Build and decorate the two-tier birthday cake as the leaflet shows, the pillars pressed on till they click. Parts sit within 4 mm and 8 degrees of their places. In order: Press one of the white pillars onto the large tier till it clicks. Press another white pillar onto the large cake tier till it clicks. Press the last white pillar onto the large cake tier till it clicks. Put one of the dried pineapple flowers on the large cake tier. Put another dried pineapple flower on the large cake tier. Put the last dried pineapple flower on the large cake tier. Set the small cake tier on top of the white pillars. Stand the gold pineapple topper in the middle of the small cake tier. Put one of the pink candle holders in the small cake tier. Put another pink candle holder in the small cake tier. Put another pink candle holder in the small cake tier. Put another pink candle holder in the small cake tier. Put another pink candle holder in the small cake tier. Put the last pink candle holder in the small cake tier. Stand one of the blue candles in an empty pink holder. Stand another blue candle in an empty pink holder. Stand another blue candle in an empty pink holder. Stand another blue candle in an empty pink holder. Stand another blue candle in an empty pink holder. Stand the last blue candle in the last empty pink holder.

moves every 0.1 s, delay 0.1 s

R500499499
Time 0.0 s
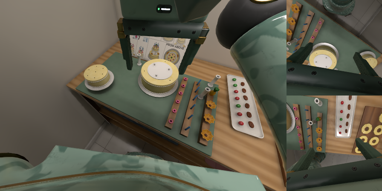C557 R604529299500600500599500487110e541510298 L505534296501600500401501512110e432478298

R500497499 L500498499
R500492499e499492497 L500492498e500489494
R499486498e499485495 L499485498e499480489
R499479497501500500500e499479493 L499479497501500500500e499475488
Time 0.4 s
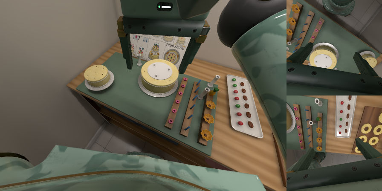C557 R604529300500600499599500487110e541510298 L505533297501600500401501512110e432479298

R499474498e499475492 L500475497e500474488
R500472499e500472491 L500473499e500475490
R500476499e500476492 L500476500e500477492
R500479500e500479494 L500479500e500478493
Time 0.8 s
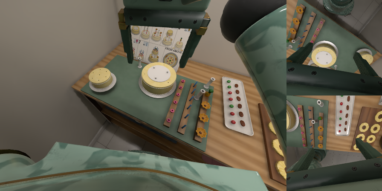C557 R605527303500600500599500487110e541508299 L505532300501600500401501512110e432477297

R500479500e500479494 L500478500e500477493
R500477500e500477493 L500476500e500478494
R500477500e500477494 L500476500e500477494
R500476499e500477494 L500477499e500477494
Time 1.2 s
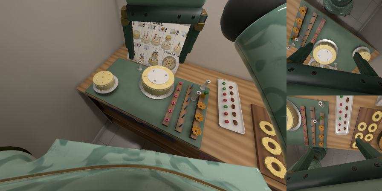C557 R605527307500600500599500487110e542508300 L506532304501600500401501512110e433477298

R500478499e500478494 L500478499e500477493
R500478500e500479495 L500478500e500478494
R500479500e501479495 L500479500e500478495
R500478500e501478495 L500479500e501478495
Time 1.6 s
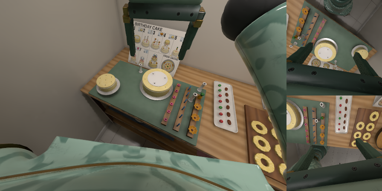C557 R606528310500600500599500487110e542508301 L506532307501600500401501512110e434477299

R499479500e500479495 L500479500e501479496
R499483500e500482497 L500482500e501480497
R500489501e500488498 L500488501499500500500e500483498
hold
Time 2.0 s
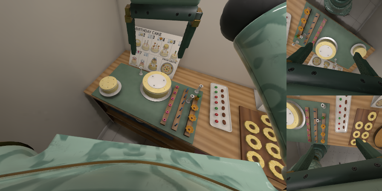C557 R606529313500600500599500487110e543509302 L507534310501600500401501512110e434477300

R500499500499500500500
hold
hold
hold
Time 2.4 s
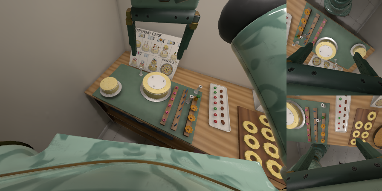C557 R606530314500600499599500487110e543509302 L507535311501600499401501512110e435476300

hold
R501499498
R504499496498500499500
R508498491496501497500
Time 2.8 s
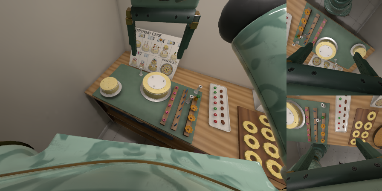C557 R606530313500600499599500487110e543509302 L507535311501600499401501512110e435476300

R512498485493502495500
R515497480491503493500
R518495476488503492500e511514505
R520492470485503491500e513517505
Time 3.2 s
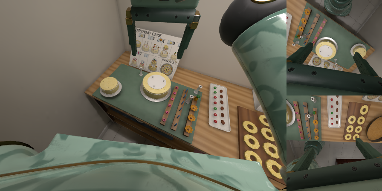C557 R611529307508599488598491484110e545511303 L507535311501600499401501512110e435476300

R520488466482504489500e517519506
R519484462479506488500e516523505
R516479460476507488500e518525504
R512471458473507487500e521526503
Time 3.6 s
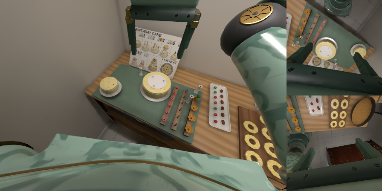C557 R619523293520590462594471483110e551519305 L507534311501600499401501512110e434477300

R505467458469509487500e522533502
R497461463467511487500e524535500
R486455470464513487500e525536498
R474451478462515486500e526539495
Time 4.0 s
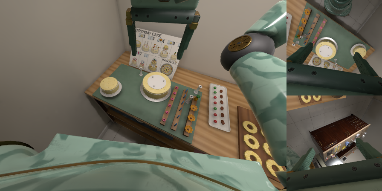C557 R619507276526555420583446490110e563535306 L507535311501600499401501512110e434476300

R462452490461517486500e526542491
R449456504460520485500e528543487
R435465519460524483500e529545483
R421482527464531479500e535543478
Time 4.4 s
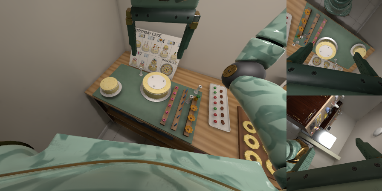C557 R598489277506499400568427505110e574552301 L507535311501600499401501512110e435476300

R419504521477538474500e544533474
R431522507493540470500e550518473
R452532495506536467500e550503474
R464537494511533464500e548493475
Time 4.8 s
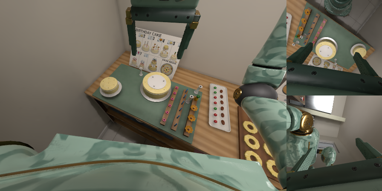C557 R570496282453492412534406490110e592561291 L507535311501600499401501512110e434476300

R470537502511532462500
R471534519508532461500
R470527541505532462500e527464493
R470522561504535462500e515454503
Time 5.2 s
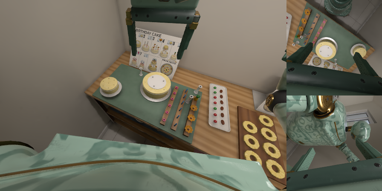C557 R560509287429529436481404477110e605555284 L507535311501600499401501512110e434477300

R477522573507536462500e510448505
R493527572518530466500e511450499
R510535559533513471500
R521540543543490474500
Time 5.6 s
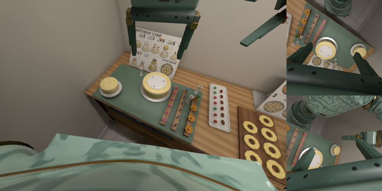C557 R554520315435572476430431482110e610536285 L507535311501600499401501512110e435477300

R525540527543472477500
R525538519539463478500
R525536513532459478500e517492479
R526533510527458477500e517490477
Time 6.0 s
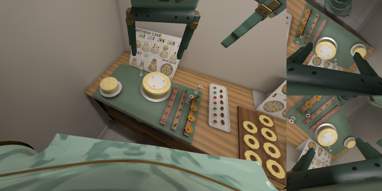C557 R563537326466594505436480426110e617528278 L507535311501600499401501512110e435476300

R527532507522457478500e515491478
R526530504517457478500e514492478
R524529501514458479500e511495481
R522527499511458480500e511495480
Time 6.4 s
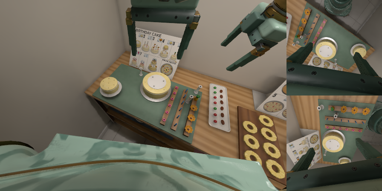C557 R574551329489598519492518402110e623524269 L507535311501600499401501512110e434477300

R520525497508459481500e510497481
R518524495506461482500e509499482
R515523493504464484500e508500483
R512521492503466486500e507498484
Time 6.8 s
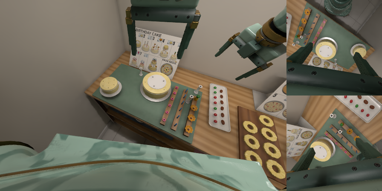C557 R582561328502596527552522418110e628523261 L507534311501600499401501512110e434476300

R509520491502468487500e508498483
R507519491501471489500e507500485
R505516491501474490500e505502487
R504514491501476491500e504503489
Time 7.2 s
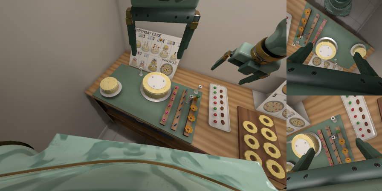C557 R586570324505595531586512450110e630523254 L507535311501600499401501512110e434477300

R503513492500480493500e505502489
R502511493500483495500e503501491
R501508494500486496500e503501492
R500506494500489496500e503501494
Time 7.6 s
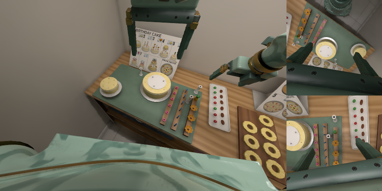C557 R587575321505594533597503476110e632524250 L507535311501600499401501512110e434477300

R500504496500492497500e501501497
R500502498e501500498
R500501499500499500500
hold
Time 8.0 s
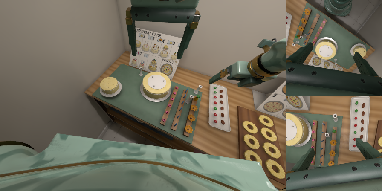C557 R587577320505594534599500486110e633524248 L507535311501600499401501512110e434476300

hold
B501504498
B504515491
B508528482
B511536476
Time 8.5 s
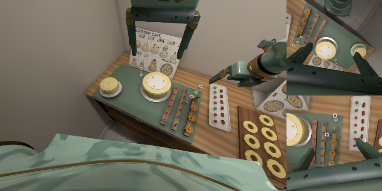C557 R587577320504594534599501486110e631524248 L507535311500600500401500512110e433476301

B510532479
B506519487
hold
hold
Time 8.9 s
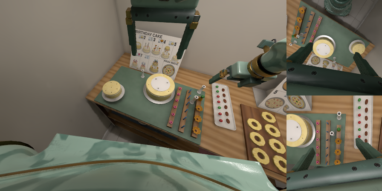C557 R588576320505594534599500485110e634524247 L507535311501600499401501512110e436476299

hold
hold
hold
hold
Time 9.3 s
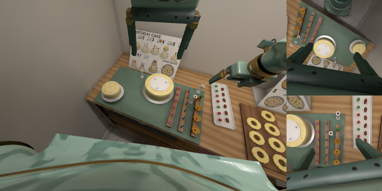C557 R587577320505594534599500486110e633524248 L507535311501600499401501512110e435476300

hold
R505509507500500500460 L499509508502501500460
R508518516500500500460 L496520518505502499460
R512530525500500500460 L494532529507503498461
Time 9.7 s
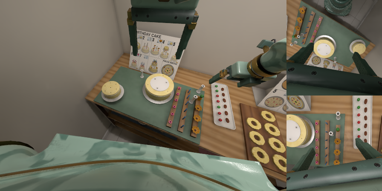C557 R588579322505594534599500486080e632525250 L506537313501600501401501513074e434479303

R514537529500500500480 L494538533508503497500
R515541531 L494542536509503497500
R514541532501500500500 L493542536510504497500
R514540532 L493541535510504497500
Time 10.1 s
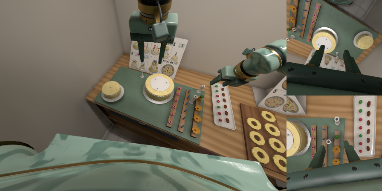C557 R594595333505594533599500486050e630530257 L504553327504599513402502517050e430489309

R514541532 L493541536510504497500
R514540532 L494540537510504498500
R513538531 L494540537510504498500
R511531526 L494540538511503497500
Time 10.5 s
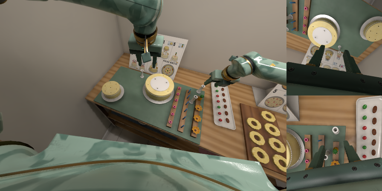C557 R599610345505594533599500486050e626535265 L502568340508597524403503522050e427499314

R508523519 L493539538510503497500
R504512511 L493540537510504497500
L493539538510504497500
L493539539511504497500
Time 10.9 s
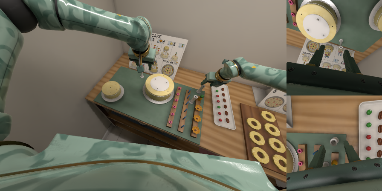C557 R603620354505594533599500486050e621541272 L499587357513592537404502529050e424517319

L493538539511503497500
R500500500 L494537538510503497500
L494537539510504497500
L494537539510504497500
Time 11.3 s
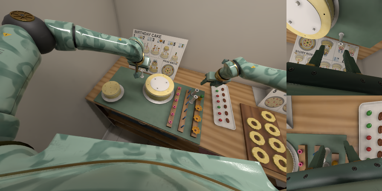C557 R603620354505594534599500486050e621541272 L496601372518586547406502533050e424528320

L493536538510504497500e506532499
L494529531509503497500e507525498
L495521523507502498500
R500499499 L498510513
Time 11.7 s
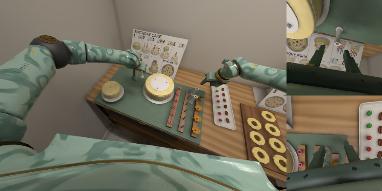C557 R603620354505594534599500486050e621541272 L494616387523579557407500538050e426540319

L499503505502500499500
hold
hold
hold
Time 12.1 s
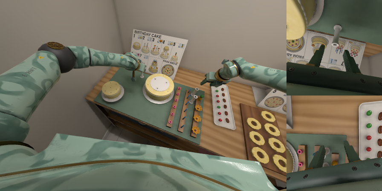C557 R603620354505594534599500486050e621541272 L493619390525577559408500539050e427544319

hold
hold
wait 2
R492491496500504500488
R484484491500509500500
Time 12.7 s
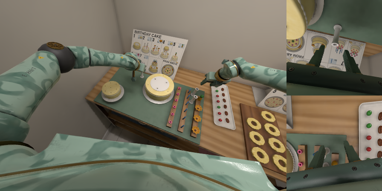C557 R603620353505594534599500485050e621541272 L493619390525577559408500539050e427544319

R477488487500513500500
R474499484500514500500
R475509486500513500500
R481514489500510500500
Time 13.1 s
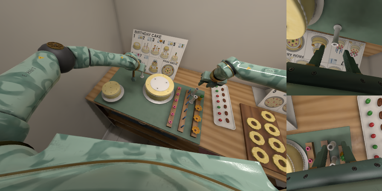C557 R592618348512594533594500466038e621540272 L493619390525577559408500539050e427544319

R489511494500506500500
hold
hold
R500499499
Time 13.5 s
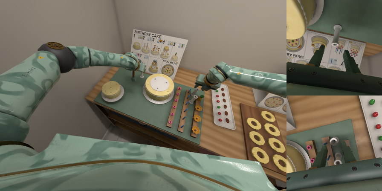C557 R590621346513594532592500461038e619541274 L493619390525577559408500539050e427544319

R500501500
R501510504
R502521507
R503526509
R503523509500500500500 L500499500
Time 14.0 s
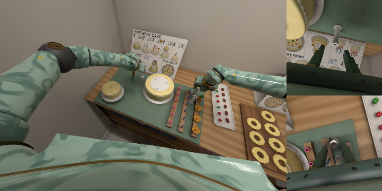C557 R590626348513594532592500461038e618544275 L493619390525577559408500539050e427544319

R501515506
R501506501
R500500500
hold
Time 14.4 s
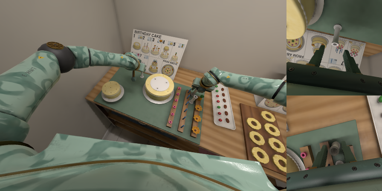C557 R591632350513594531592500461038e615548277 L493619390525577559408500539050e427544319

R500500500500500500462
hold
hold
hold
R500497499
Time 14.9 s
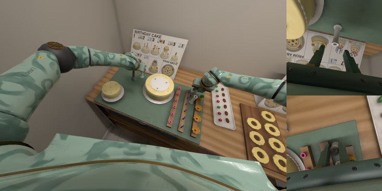C557 R591632350513594531592500461022e615548277 L493619390525577559408500539050e427544319

R499484499
R499469500
R495455501
R490447502
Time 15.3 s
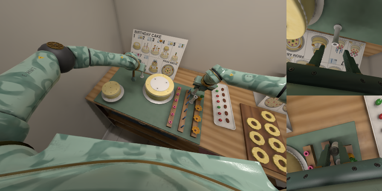C557 R591626350513594532592500461022e617544276 L493619390525577559408500539050e427544319

R479447504
R468453507
R456467510
R447479512
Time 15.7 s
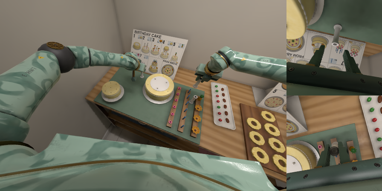C557 R583605352513594532592500461022e616534279 L493619390525577559408500539050e427544319

R443492513
R442499514
R442506513
R445508512
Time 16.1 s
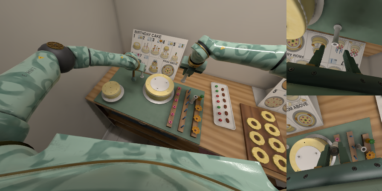C557 R561601358514594531592500461022e603532291 L493619390525577559408500539050e427544319

R453508510
R464506508
R480503504
R493501501
